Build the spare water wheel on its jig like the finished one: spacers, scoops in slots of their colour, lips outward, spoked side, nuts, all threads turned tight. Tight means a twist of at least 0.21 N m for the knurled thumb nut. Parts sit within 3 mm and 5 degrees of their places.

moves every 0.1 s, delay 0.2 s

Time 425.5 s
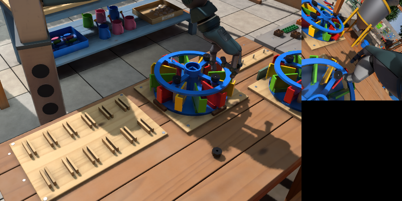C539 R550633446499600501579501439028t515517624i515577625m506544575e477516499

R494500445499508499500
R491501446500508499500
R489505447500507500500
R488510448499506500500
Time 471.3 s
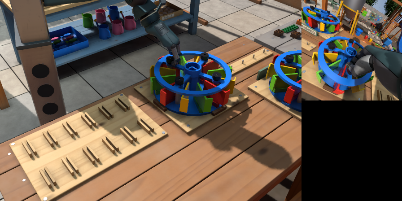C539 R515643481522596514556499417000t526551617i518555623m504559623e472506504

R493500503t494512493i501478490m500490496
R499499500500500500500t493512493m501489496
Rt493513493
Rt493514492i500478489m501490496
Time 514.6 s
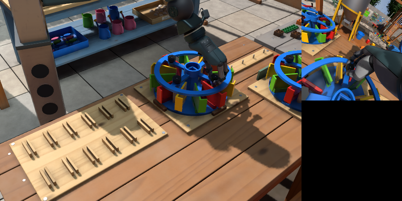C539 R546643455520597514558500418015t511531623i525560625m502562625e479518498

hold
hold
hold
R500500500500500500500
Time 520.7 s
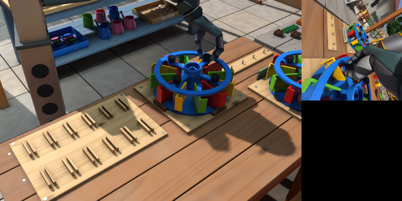C539 R544643486497598478599500486018t515529624i523563625m504562625e482511513

R499500497509513498500
R499499495509513498500t507536483i491482491m501486494
R500499496509513497500
R500499495509514496500
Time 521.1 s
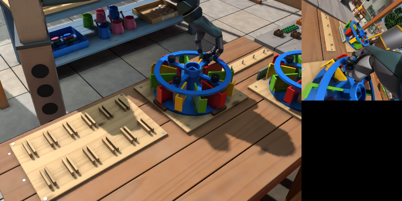C539 R544643486497599489596500472013t513531623i529556624m503562625e481511512

R498499492508514496500t509535483i499476489
R497499492508514496500
R496499492508514495500t506536483m503486494
R496499492508514495500
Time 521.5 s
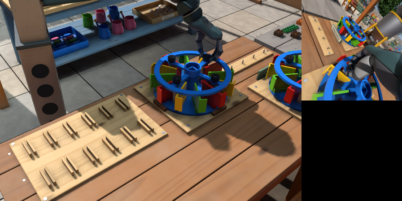C539 R544643486501600501589500455017t514530624i518562625m502563625e481511512

R495500493508515495500
R495500493508515494500
R494500493508515493500
R494500493507514493500
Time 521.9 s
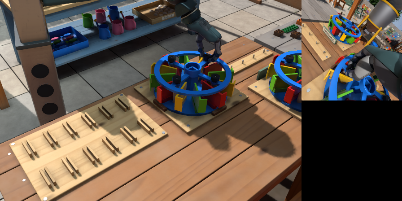C539 R545643486508599511580500440018t512530624i518562625m502563625e481511511

R494500493505509496500
hold
R497500498t505537483m501489496
hold
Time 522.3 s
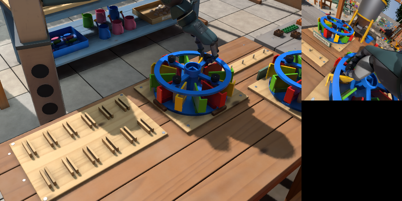C539 R544643485519597518569500428018t513529624i517562625m504561625e481512510

hold
hold
R499500500500500500500
hold
hold
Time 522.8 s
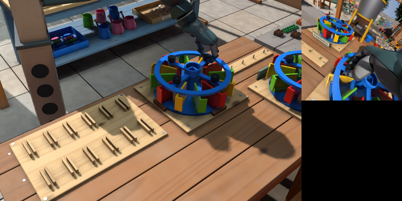C539 R544643485519597518569500428018t513529624i517563625m505562625e481512510

hold
R500500500500500500500
hold
hold
hold
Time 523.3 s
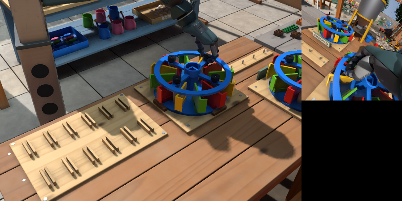C539 R544643485519597518569500428018t512529624i517562625m505562625e481512510

Rt505536484m500489495
Rt502518495i502488496m500495498
Rt500499500i500501500m501500500
Rt500498500i499502500m501502500
Rt500496500i499504500m500504500
Rt501491500i500510500m500511500
Rt503491500i501509500
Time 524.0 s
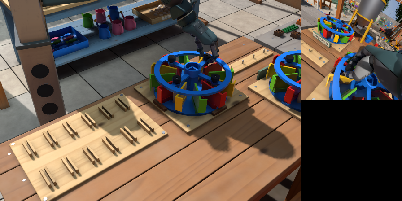C539 R544643485519597518569500428023t512526624i517565625m505564625e481512510

Rt503495500i503506500m500507500
Rt502500500
R500500500498496502500i503500500
R500500501494489506500
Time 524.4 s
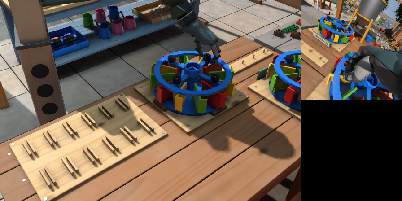C539 R544643485519597518569500428040t515519624i519573625m504574625e481512510

R501499502491484508500
R502499502490482508500
R502500501489482508500
R501500502489482507500
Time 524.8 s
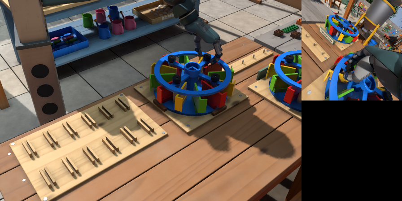C539 R544643485506599509582500443038t515520624i521573625m504574625e481511511

R501500502489482506500
R501500503488481505500
R501500503488482504500
R500500503487482503500i500499500m500499500
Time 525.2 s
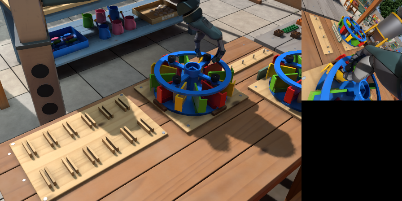C539 R544643485498600494593500464038t515520624i521573625m504574625e481511512

R500500502490486502500t500504500i500495500m500495500
hold
Rt500504500i500495500m500495500
Rt500504500i500495500m500495500
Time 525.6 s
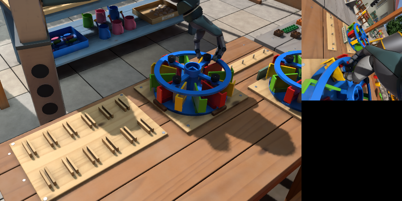C539 R544643486497597478599500486034t515521624i521571625m504571625e482511513

Ri500495500m500495500
Rt500504500i500495500m500495500
Rt500504500i500495500m500495500
Rt500499500i500499500m500495500
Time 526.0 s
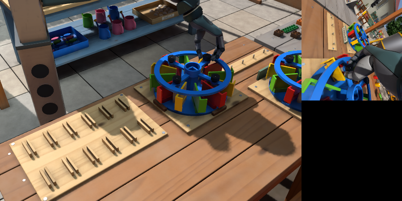C539 R544643486497598478599500486024t515525624i521565626m504565625e482511513

Rt500501500i500498500m500499500
Rt501517495i500489496m500496497
Rt503531489i499480492m500492495
Rt503529490
R499500499502503499500t503528490i499481493m500491497
R499499498506508499500t503528490
R499499496508512498500i499480492
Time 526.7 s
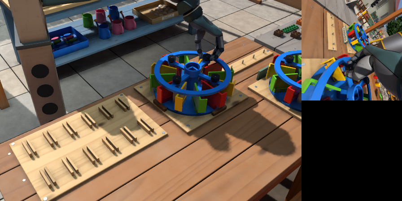C539 R544643486497598479599500484019t515528624i521562625m504562624e482511513

R499500496509513498500t503531487i498478490m501489495
R499500496509514497500t504535485i498476490m501488495
R498500495509514497500t505537483i498475488m501487494
R498499495509514496500i497476489
